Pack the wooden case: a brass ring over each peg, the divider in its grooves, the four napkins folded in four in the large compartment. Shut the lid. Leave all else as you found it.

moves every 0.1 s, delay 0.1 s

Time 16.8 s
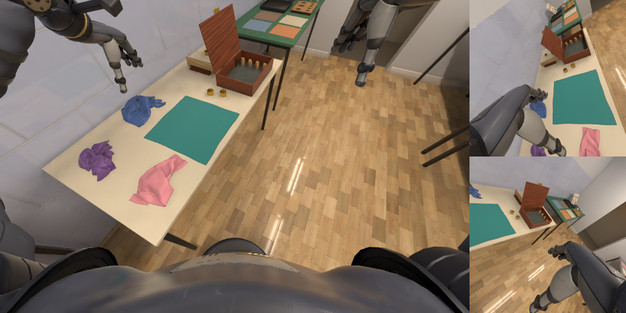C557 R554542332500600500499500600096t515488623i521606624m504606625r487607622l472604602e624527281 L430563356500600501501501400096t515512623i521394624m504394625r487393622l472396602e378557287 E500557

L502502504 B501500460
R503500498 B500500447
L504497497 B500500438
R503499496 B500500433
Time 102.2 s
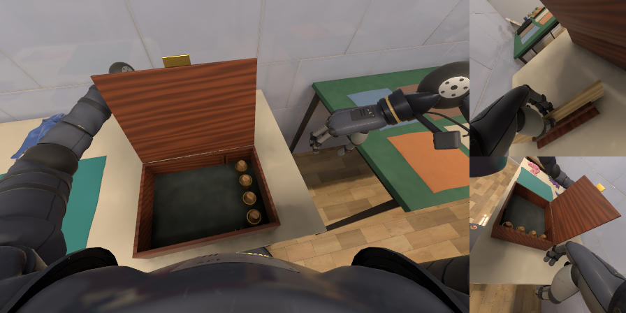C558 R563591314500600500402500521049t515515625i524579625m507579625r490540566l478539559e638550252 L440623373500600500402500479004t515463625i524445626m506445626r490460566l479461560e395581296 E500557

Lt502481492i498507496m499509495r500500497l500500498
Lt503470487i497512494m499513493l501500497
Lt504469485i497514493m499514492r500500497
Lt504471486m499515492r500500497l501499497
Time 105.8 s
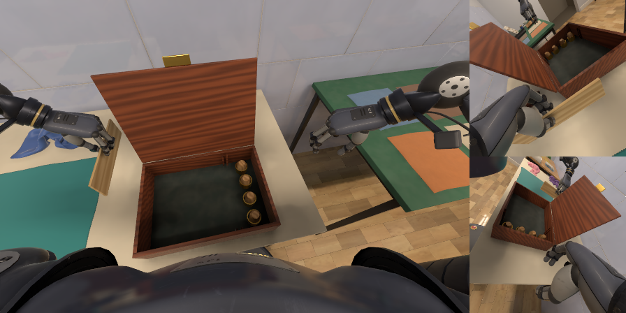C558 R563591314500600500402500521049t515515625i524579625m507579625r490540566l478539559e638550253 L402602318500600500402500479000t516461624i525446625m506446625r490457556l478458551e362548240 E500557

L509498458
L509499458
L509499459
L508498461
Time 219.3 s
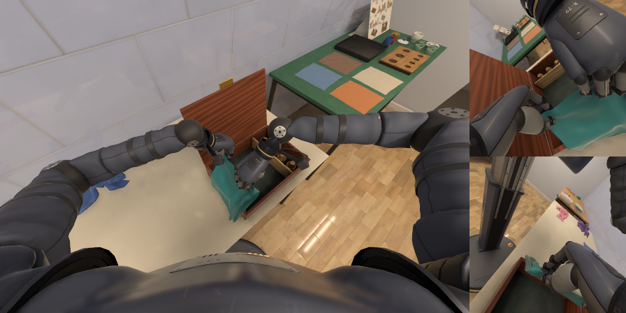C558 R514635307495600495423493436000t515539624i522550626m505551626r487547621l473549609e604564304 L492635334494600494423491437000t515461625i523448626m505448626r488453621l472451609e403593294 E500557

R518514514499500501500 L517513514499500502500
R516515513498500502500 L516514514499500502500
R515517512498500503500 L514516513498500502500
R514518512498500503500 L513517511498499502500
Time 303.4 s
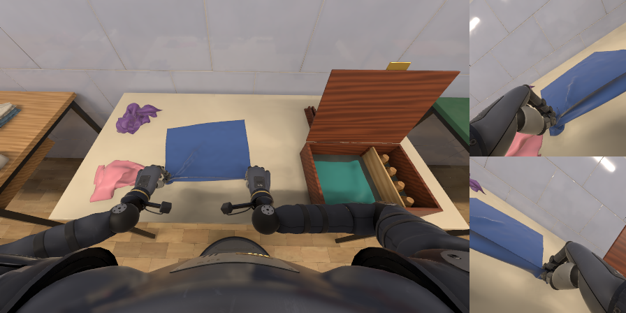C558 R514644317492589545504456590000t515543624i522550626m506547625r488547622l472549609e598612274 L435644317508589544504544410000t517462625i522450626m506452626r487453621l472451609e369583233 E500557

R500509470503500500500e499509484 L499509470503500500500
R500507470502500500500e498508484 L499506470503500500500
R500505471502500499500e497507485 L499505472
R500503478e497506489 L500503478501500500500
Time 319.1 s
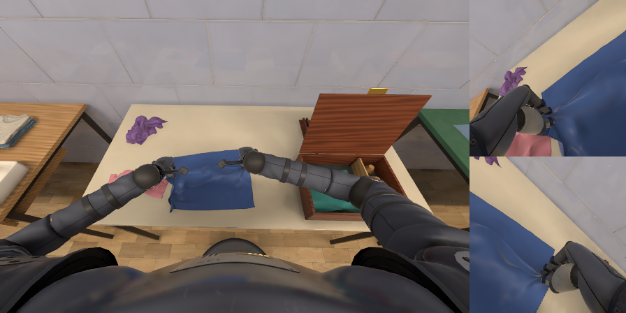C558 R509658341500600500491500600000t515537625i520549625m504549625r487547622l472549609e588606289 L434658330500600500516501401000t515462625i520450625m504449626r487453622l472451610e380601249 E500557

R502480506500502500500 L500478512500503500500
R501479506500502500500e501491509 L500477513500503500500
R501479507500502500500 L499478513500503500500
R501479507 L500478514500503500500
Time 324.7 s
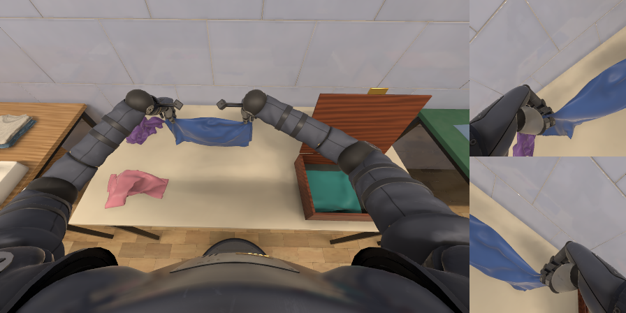C558 R511628379500600509500491600000t515537625i520548625m504549625r487547622l472549609e579591306 L434628379499600509500509400000t514462625i520451625m504449626r487453622l472451610e392595282 E500557

R500514487e506507494 L500515486
R500513479 L500513479
R500513475501500500500 L500512475501500500500
R500513473 L499512473502500500500e487501478
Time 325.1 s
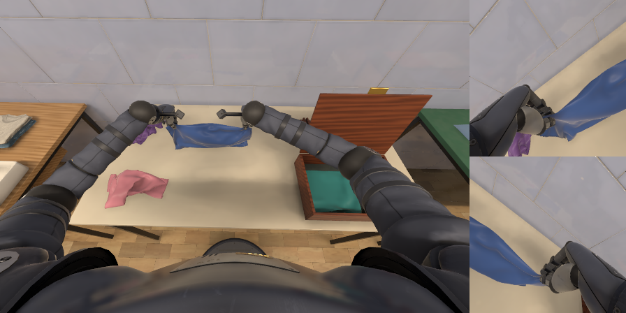C558 R511634373500599511501489599000t515537625i520548625m504549625r487547622l472549609e582595302 L434635373499599511500511401000t514462625i520451625m504449626r487453622l472451610e389598275 E500557

R500513473502500500500 L500513473503500500500
R500514473504500500500 L500515473503500500500
R500517473504500500500 L500517473504500500500
R500518474505500500500 L500517474505500500500
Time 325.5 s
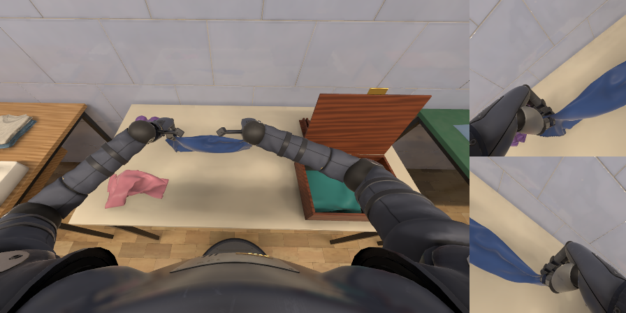C558 R511640363500599515501485599000t515537625i520548625m504549625r487547622l472549609e585599297 L434640363499599515500515401000t514462625i520451625m504449626r487453622l472451610e385599267 E500557

R500519475506500500500e507512485 L500519475505500500500
R500520475506500500500 L499520475506500499500
R500520476506500500500 L499520476507500499500
R500521475507500500500i499484493 L500521476507500500500
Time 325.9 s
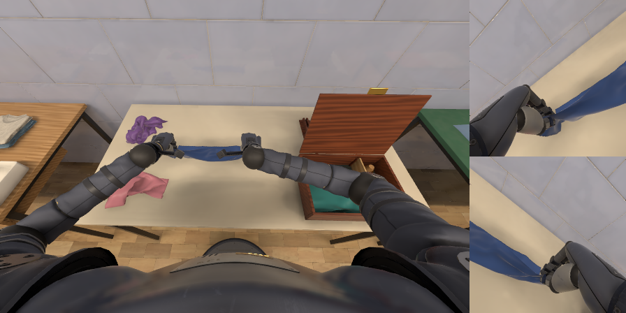C558 R511649351500597524501476597000t515537625i520548625m504549625r487547622l472549609e588607288 L434649351500597525500525403000t514462625i520451625m504449626r487453622l472451610e382602251 E500557

R500520475507500500500 L500520475507500500500
R500520475507500500500 L500520474507500500500
R499520475508500500500t504531486e501511484 L500520475508500500500e505508468
R499519474508500500500 L500519474508500500500
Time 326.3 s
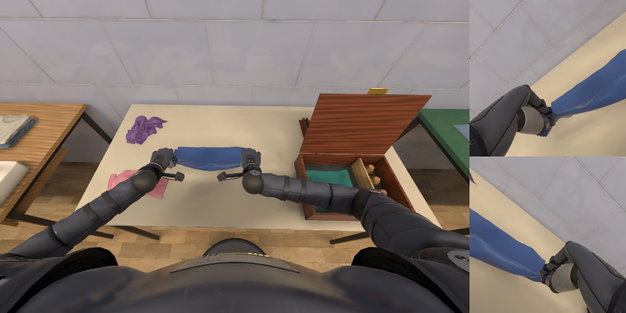C558 R511658340500594535501465594000t515537625i521548625m504549625r487547622l472549609e590613280 L434658340500594535500535406000t514462625i520451625m504449626r487453622l472451610e383606237 E500557

R500518474508500499500 L500518475508500500500
R500518474508500499500 L500518475509500500500
R500516475508500500500 L500516475509500500500
R500513477508500500500e498508486 L500513476508500500500e520508464
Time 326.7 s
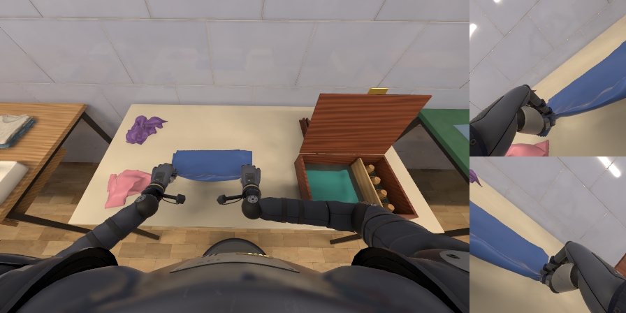C558 R511666329500589546500454589000t515537625i521548625m504549625r487547622l472549609e589618272 L434666329500588547500547412000t515462625i520451625m504449625r487453622l472451610e391610220 E500557

R500510482506500500500e497505491 L499510482506499500500e516505474
R499506489504500500500 L499507489e513504482
R500503495 L500503495502500501500e508503491
L500501499e503501497
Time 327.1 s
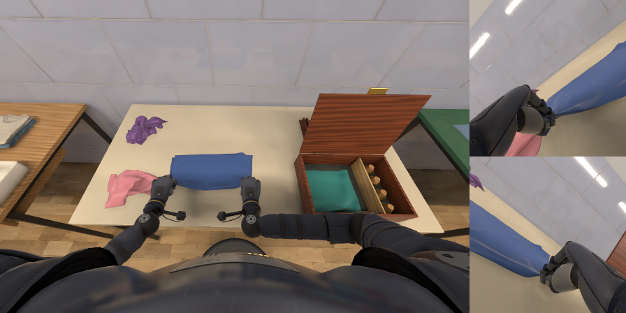C558 R511669323500585553500447585000t515537625i521548625m504549625r487547622l472549609e588619269 L434670323500585553500553415000t515462625i520451625m504449625r487453622l472451610e396612212 E500557

L500500500500500500500
hold
hold
R500500500
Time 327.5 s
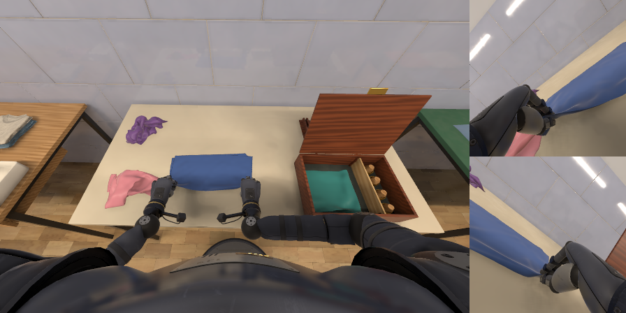C558 R511669322500585553500447585000t515537625i521548625m504549625r487547622l472549609e588619269 L434670323500584553500553416000t515462625i520451625m504449625r487453622l472451610e396612212 E500557

hold
Rt503524490i499490495m500497497r500502500l500502500 Lt503475490i499512495m501505497r500498500l500498500
Rt501512496i500500499m500502499r500506500l499505500 Lt501489496i500500499m501499499r500494500l500494500
Rt500502499i500509501m500506500r500508500l500506500 Lt501498499i501494500m500496500r500492500l500492500
Rt501500500i500506500m500505501r500507500l500505500 Lt501500499i501493500m500496500
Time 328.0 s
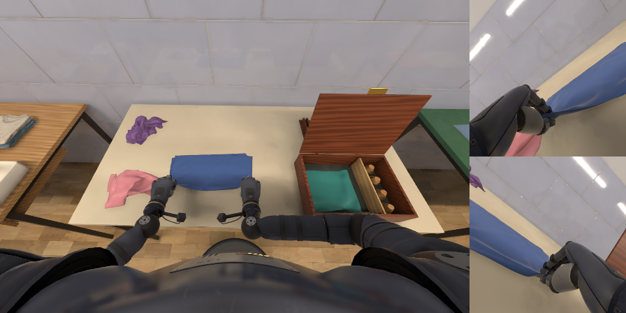C558 R511669322500585553500447585000t515538624i521551625m504552625r487550622l472552609e588619269 L434670323500584554500554416000t514461625i520448626m504447625r487449622l472448609e396612212 E500557

Rm500504500l500504500 Li501496500m500497500l500496500
Rt500496500i500503499m500504500r500504500l500505500 Lt500504500i500496500m500496500r500496500l500496500
Ri500502500 Li500498500
Li500499500
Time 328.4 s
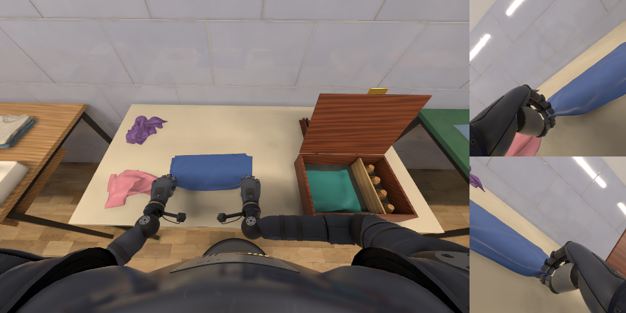C558 R511669322500585553500447585005t515537624i521557625m504557625r487557621l472559609e588619269 L434670323500584554500554416006t515463624i521442625m504443625r487443622l472441609e396612212 E500557

R500499499
Rt500497500i500503500m500502500r500503500l501503500 Lt500503500i500498500m500497500r500497500l500497500
L500499499
Rm500502500 Li500498500m500498500
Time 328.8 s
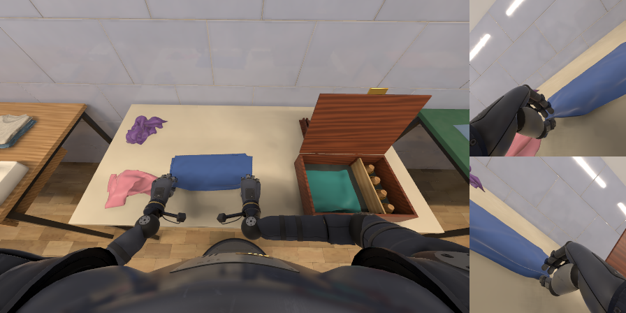C558 R511669322500585553500447585010t515534624i521559625m504559625r487560621l472562609e588619269 L434670323500584554500554416010t515466624i521441625m504440625r487440622l472439610e396612212 E500557

Rl500501500
Rt500497500i500503500m500503500r500503500l500503500 Lt500503500i500497500m500497500r500497500l501496500
R500499499m500503500 Li500497500
L500499499
Rl500501500
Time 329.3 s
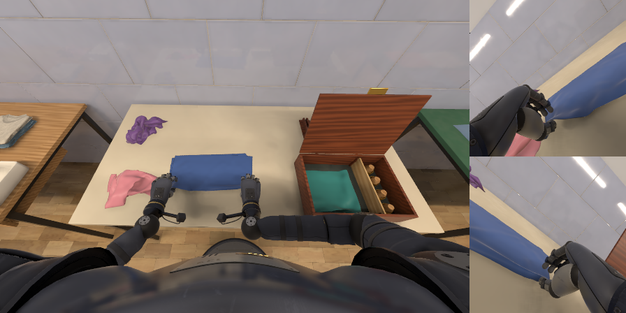C558 R511669322500585553500447585017t515531624i521563625m504563625r487563622l473565609e588619269 L434669322500584554500554416017t515469624i521438625m504437625r487437622l473434610e396612212 E500557

Rt500497500i500503500m500503500r500503500l500503500 Lt500503500i500497500m500497500r500497500l500497500
hold
hold
R500499499l500501500
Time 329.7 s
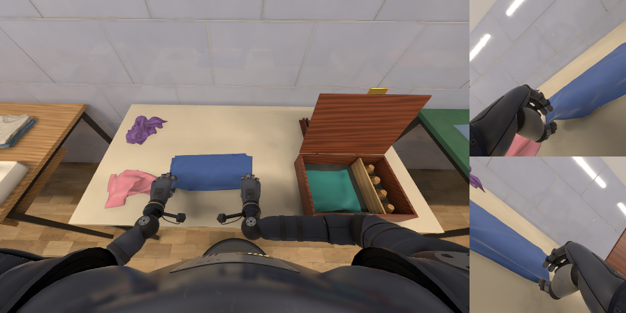C558 R511669322500585553500447585023t515528624i521566625m504566625r487566622l473568609e589619269 L434669322500584554500554416023t514472624i521434625m504434625r487434622l473431610e396611211 E500557

Rt500497500i500503500m500503500r500503500l500504500 L500499499t501503500i500497500m500497500r500497500l500497500
hold
hold
Lt500501500
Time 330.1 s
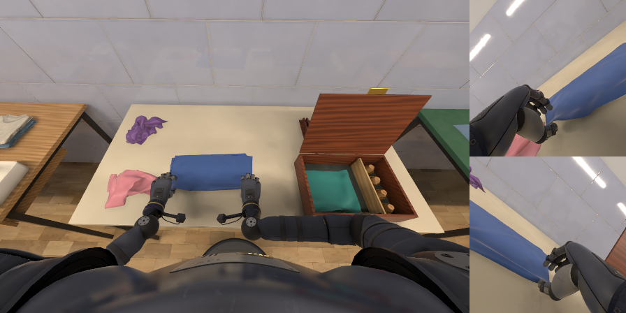C558 R511669322500585553500447585027t515526624i521568625m504568625r487569622l473571609e589619269 L433669322500584554500554416028t515474624i521432625m504431625r487431622l473429610e396611211 E500557

Rt501497500i500503500m500503500r500503500l500503500 L501500499t500503500i500497500m500497500r500497500l500497500
R500499498 L500499498
R501499495t500496500i500503500m500503500r500504500l500503500 L499499496t500504500i500497500m500497500r500497500l500497500
R502499491m500502500 L498498492i500498500
R502498488t500498500i500502500m500502500r500502500l500502500 L498498488t500502500i500498500m500498500r500498500l500498500
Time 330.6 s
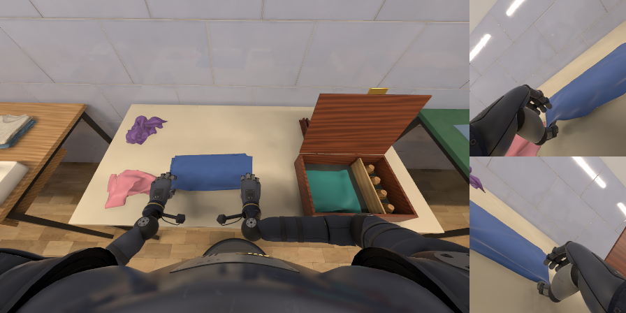C558 R511669321500585553500447585034t515522624i521572625m504572625r487572622l473575609e589620268 L433669321500585553500553415035t515478624i521428625m504428625r487428622l473425610e395611210 E500557

R503497485 L497498485
R503497484499499500500t500498500i500502500m500502500r500501500 L497497484499501500500t500502500i500498500r500498500l500498500
R503495486498498500500l500501500 L497494487498503500500m500499500
R502491490497496500500r500502500l500501500 L498491492497504501500t500502500m500499500
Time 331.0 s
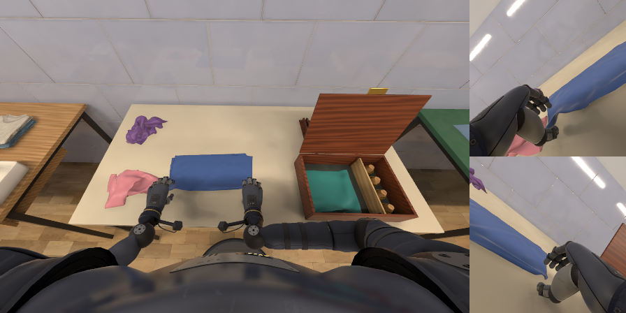C558 R512667314500585552499448585039t515520624i521574625m504574625r487574622l473577609e592620265 L432667314500585553499553415039t515480624i521426626m504426625r487425622l473423610e393606205 E500557

R501487496495493499500i500501500l500501500 L499488498495506501500i500499500m500499500r500499500
R500485501493491499500t500498500i500501500m500501500l500502500e515486512 L500485503493509501500t500502500i500499500m500498500r500499500l500499500
R499484503492491499500e515484515 L500483506492510501500t500501500m500499500
R499483503492490499500i500502500m500502500r500501500 L501483506492510501500t500501500i500499500m500498500r500498500l500498500
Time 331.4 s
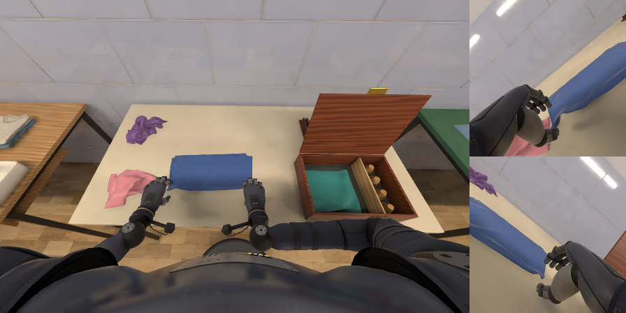C558 R512662312496589546491454588041t515519624i521575625m504575625r487576622l472578610e596616267 L432662313504588547490547412042t515482624i521425626m504425626r487424622l473422610e383599211 E500557

R499484503492490499500 L502485507492510501500t500501500i500499500m500499500
R498486503493490499500 L503486507493510502500
R499492502 L501491505496506501500
R500497501499498500500 L500497502499502500500
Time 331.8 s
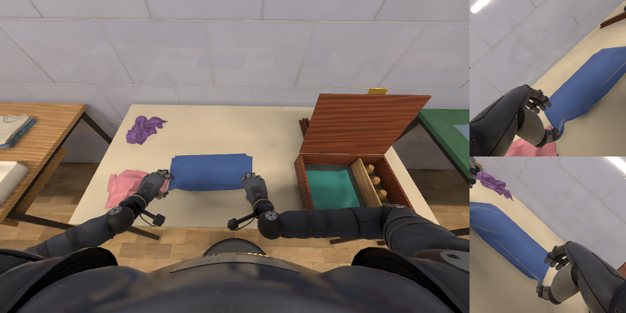C558 R512656313492594534476465590045t515517624i521577625m504577625r487577622l472579610e603609273 L433656316508593535475535410045t515483624i521424626m504423626r487422622l473421610e370585227 E500557

L500500499
hold
R500500500500499500500t500499500r500501500l500501500 L501500501500501500500t500501500i500499500m500499500
R497498502498494499500 L504498507498506501500
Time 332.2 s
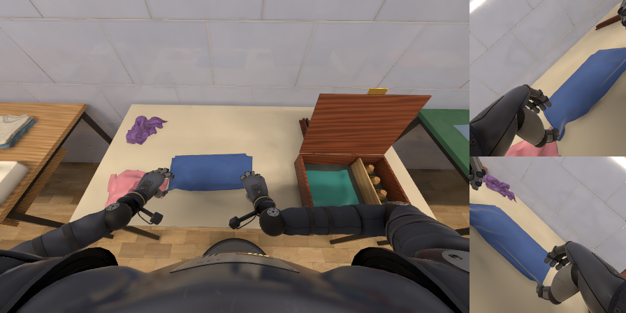C558 R512655313491594534475465590045t515517624i521577625m504577625r487577622l472579610e603608273 L433655316509594534474535410045t515483624i521424626m504423626r487422622l473421610e370585227 E500557

R494495503496489498500t500498500i500501500m500501500r500502500l500502500 L507496512496511502500t500501500i500498500r500499500l500499500
R492495505496487497500 L508495515496513503500
R491497505496486497500i500501500m500502500 L509496516496514503500t500501500m500499500r500498500l500498500
R491497504496485497500e502484519 L510497515496515503500
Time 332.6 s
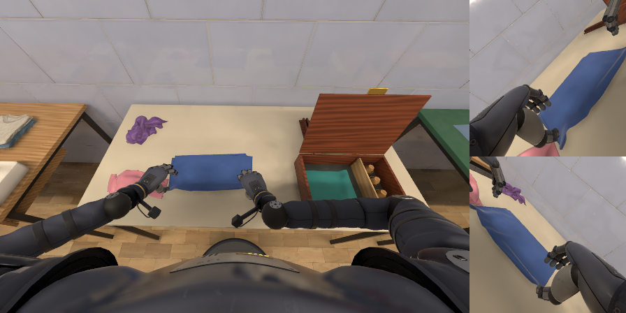C558 R509654314490595528462470587047t515516624i521578625m504578625r487579622l472581610e604605277 L436654320510595529461530413047t515484624i521422626m504422626r487422622l472420610e368581236 E500557

R491497504496485497500t500499500i500501500r500501500l500501500e501483520 L510497515496515503500t500502500i500499500m500499500
R490497505496486497500e500484518 L510496516496515503500
R490497505496486497500t500498500i500502500m500501500r500502500l500502500e498484518 L510496517496514503500i500499500m500499500r500499500l500499500
R490498504496485497500e498482519 L511496516496514503500
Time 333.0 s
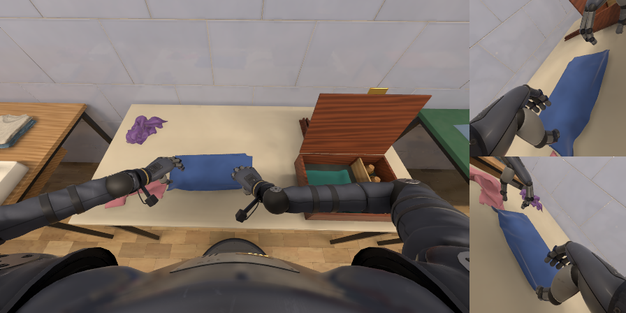C558 R504653316489598519440478577049t515515624i521579625m504579625r487580622l472582610e604596287 L440653328511598519439522424050t515486624i521421626m504421626r487420622l472419610e367575254 E500557

R490498504496485498500m500501500e496481520 L511496516497515503500t500501500i500498500m500498500r500499500l500498500
R490497504496486498500 L510496516497515503500
R491497505496486497500t501499500i500501500m500501500r500501500l500501500 L510497516496514503500t500502500r500498500
R490497505496486497500 L511497516496514503500
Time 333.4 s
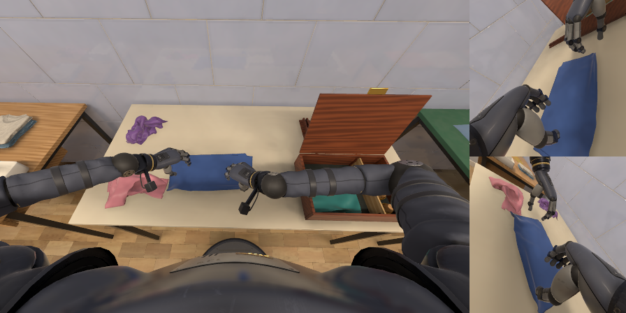C558 R500652317490599511423485562051t515514624i521580625m504580625r487581622l472583610e602588296 L445652334509599512423515438052t514486624i521419626m504419626r487419622l472416610e370569269 E500557

R489497505496486497500t500498500i500502500m500502500r500501500l500501500 L511498516496515503500i500499500m500499500l500499500
R487499504497486497500 L513499516497514503500
R486501505497486497500t500498500r500502500l500501500 L515500516498514502500t501502500i500498500m500498500r500499500l500499500e516505524
R483504505498487498500 L517503516498514502500
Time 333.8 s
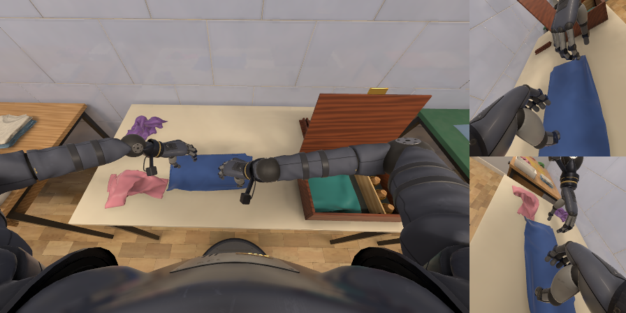C558 R495651319493600504411492545055t515512624i521582625m504582625r487582622l472584610e595578305 L450651341507600505411508456054t514488624i521418625m504418626r487418622l472415610e377570281 E500557

R480506505499487498500t500498500i500502500m500502500l500502500 L519506517499513502500m500498500r500498500l500499500
R478508505499487498500 L521509517499512502500t500501500
R476509505499488498500r500501500 L522510517500512502500t500502500i500499500l500498500
R476510505499488498500 L522510517500512502500
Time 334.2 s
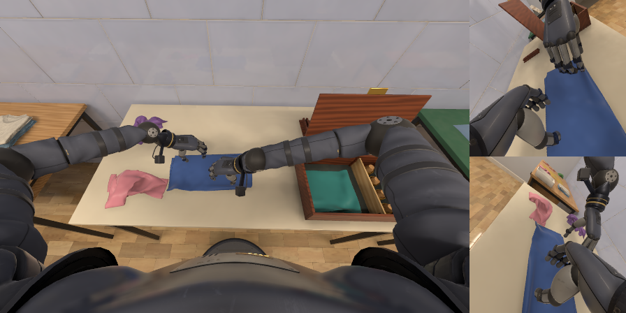C558 R487654321496600502404496528058t515510624i521583625m504583625r487583622l472586610e585573312 L457654348505600502404505472058t515489624i521417625m504417626r487416622l472414610e384574289 E500557

R477509505500488498500t500499500i500501500m500501500r500502500l501501500 L521510516500512503500i500498500m500499500r501498500
R477509505500488498500e460486511 L521509516500512503500
R478509505500489498500t500499500e463492507 L520508516500512502500t500501500m500499500
R483506504500491499500i499501500e477501502 L515506512500509501500
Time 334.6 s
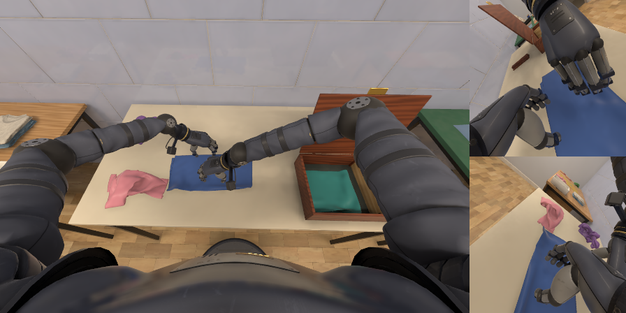C558 R477658323499600500401499510060t515509624i522584625m504584625r487585622l473588609e568566318 L467658355501600501400501491060t515491624i522415626m504416626r488415622l472413610e397579299 E500557

R489503503500494500500 L510504508500505501500
R495502500 L505502504
L502500500500501500500
hold
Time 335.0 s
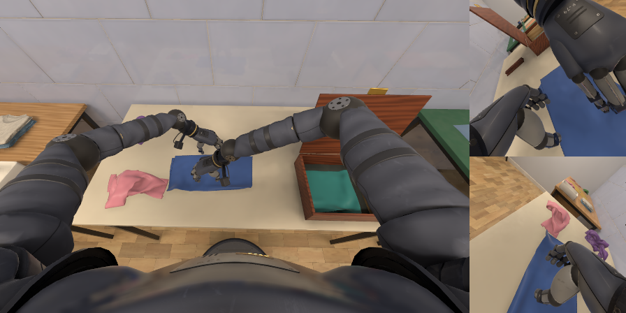C558 R471660324500600500400500501061t515509624i521585625m503585625r487585622l473588610e560567318 L471661359500600500400500500061t515492624i522415626m504415625r488414622l472413610e406582303 E500557

hold
R501503500 L500503500
R501506500e502510498 L500506500
R501511501e505519495 L501511500
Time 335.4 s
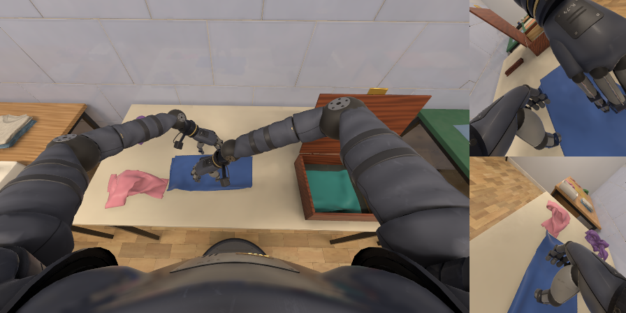C558 R471661324500600500400500501061t515509624i521585625m503585625r487585622l473588610e561568318 L471661359500600500400500500061t515492624i522415626m504415625r488414622l472413610e406582303 E500557

R502514501500499500500e506524493 L501514499
R502516501e505524492 L501516499500499500500
R501516500e500519494 L501516499
R500514500 L501514499
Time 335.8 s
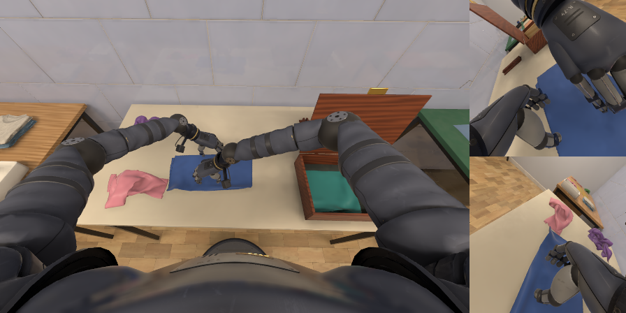C558 R472667325500600500400500500061t515509624i521585625m503585625r487585622l473588610e563577316 L472667359500600500400500500061t515492624i522415626m504415625r488414622l472413610e408585303 E500557

R500512500 L500512499
R501510500 L500510500
R500509500 L500510500
R500506500 L500507500
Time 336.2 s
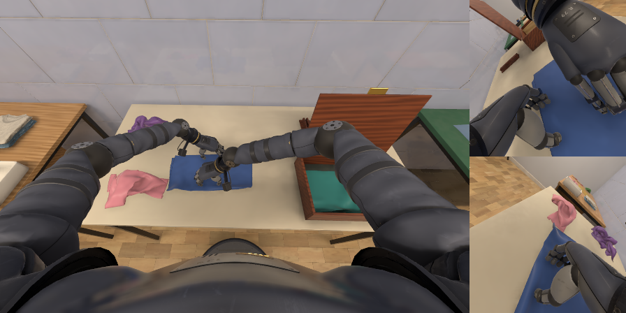C558 R472672325500600500400500500061t515509624i521585625m503585625r487585622l473588610e562581314 L472672359500600500400500500061t515492624i522415626m504415625r488414622l472413610e411588302 E500557

R500504500 L500504500
Rm501501500 Lm500499500
hold
hold
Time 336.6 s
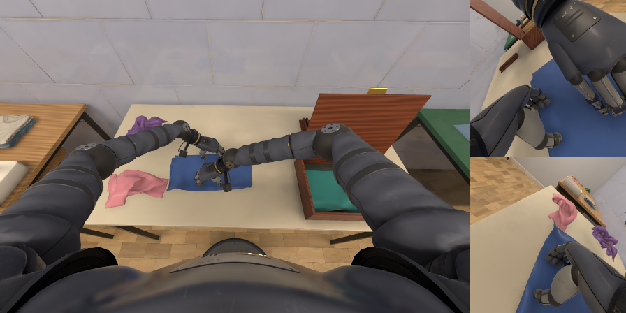C558 R472674325500600501400500500061t515509624i521585625m504584625r487585622l473588610e561583314 L472674359501600501400501499062t515492624i522415625m504416625r488414622l472413610e412589303 E500557

Rt500500501m500502501 Lm501498500
Rt500506500i500495500m500495500r500495500l500496500 Lt500494500i499505500m500505500r500505500l500504500
hold
Rt500505500i500495500m500495500r500495500 Lr500505500
Rt500505500i500495500m500496500r500495500l500497499 Lt500495500i500505500m500505500r500505500l500503499
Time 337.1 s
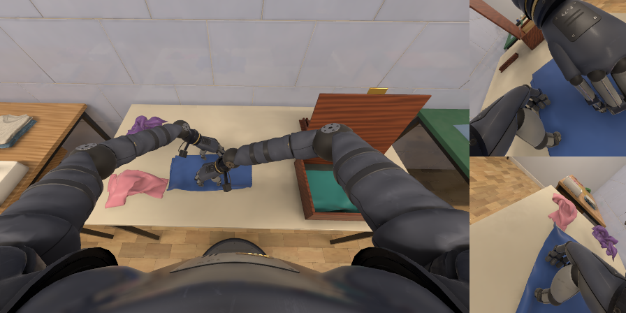C558 R472674325500600501400500500054t515512624i521581625m504581625r487581622l473584610e561583314 L472674359500600501400500499055t515489624i521419625m504419625r488418622l472417610e412589303 E500557

Ri500495500m500496500r500495500 Lt500495500i500505500r500505500
Rt500505500i500495500m500496500r500495500l500496500 Li500505500m500504500r500505500l500504500
Rt500505500i501495500m500496500r500495500l499494500 Lt500495500i500505500m500504500r500505500l500506500
Ri501495500m500496500r500495500 Li500505500m500504500r500505500
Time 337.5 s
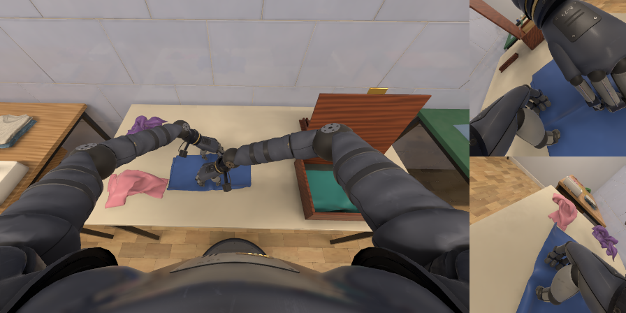C558 R472673325500600500400500500046t514515624i521576625m504576625r487575622l473580609e561583314 L472673359501600500400501499048t515486624i521423626m504424625r488424622l472421609e412589303 E500557

Rt501505500i500495500m500496500r500495500l500495500 Lt500495500i500506500m500504500r499505500l500505500
Ri500495500m500496500r500495500l500494500 Lt500495500i500506500m500504500r499505500l500506500
Rt501505500i500495500m500496500r500495500 Li500506500m500504500r500505500
Rt500505500i500495500m500496500r500495500l500495500 Lt500495500i500506500m500504500r500506500l501505500
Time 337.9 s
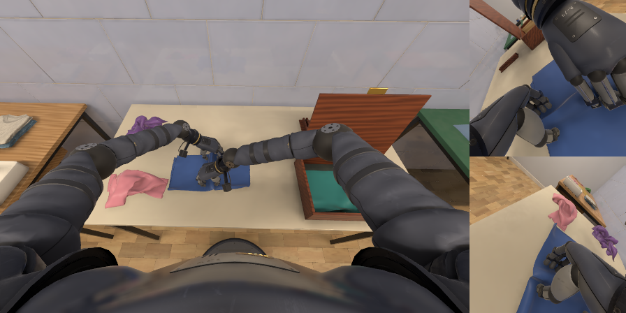C558 R472673325500600500400500500037t515519624i521571625m504571625r487569622l472572609e561583314 L472673359501600500400501499038t515482624i521429626m504429625r487431622l472429609e412589303 E500557

Rt500505500i500495500m500496500r500495500l500495500 Lt500495500i500506500m500504500r500506500l500505500
Rt500505500i500495500m500496500r500495500l500495500 Lt500495500i500506500m500504501r500506500l500505500
Rt500505500i500495500m500496500r500495500l500495500 Lt500495500i500506500m500504501r500506500l500505500
Rt500505500i500495500m500496500r500495500l500495500 Lt500495500i500506500m500505500r500506500l500505500
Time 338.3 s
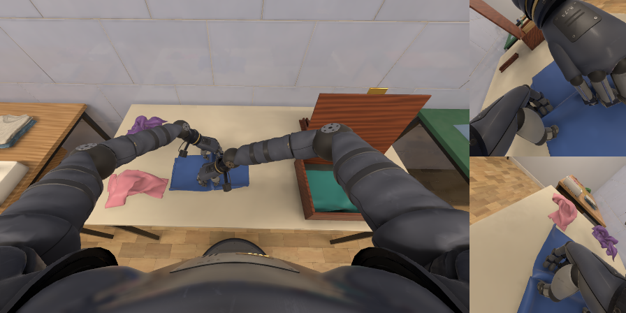C558 R472673325500600500400500500027t515523624i521565625m504566625r487562622l472566609e561583314 L472673359501600500400501499028t515477624i521435626m504434625r487438622l472435609e412589303 E500557

Rt500506500i500495500m500496500r500495500l501495500 Lt500495500i500507500m500506500r500506500l500505500
Rt501506500i500494500m500496500r500495500l501495500 Lt500494500i500507500m500506500r500506500l500505500
Rt501506500i500494500m500496501r500495500l500495500 L498504500500500501500t500494500i500508499m500505500r500506500l500505500
Rt501507500i500493500m500496501r500494500l500495500 Lt500494500i500508499m500506500r500506500l500505500
